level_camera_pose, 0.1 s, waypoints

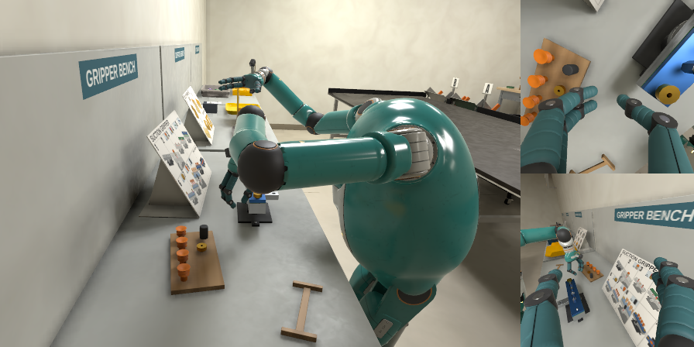R -68 157 1317, -41 13 -90, -91 -3 41, 126, tips 0 -75 146, 12 74 147, -12 74 147. L -41 416 895, -12 99 4, 79 7 61, 27, tips 0 22 145, 12 -22 146, -12 -22 147. Base. Camera 536, 2 35 94, 100 -5 0
R483539579459513410409497541126t500500500i500500500m500500500 L490604474488599504579507561027t500500500i500500500m500500500 B500500500

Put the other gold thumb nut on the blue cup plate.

R483539579459513410409496541126 L485607468486599503567507574027t500501501 B499500500
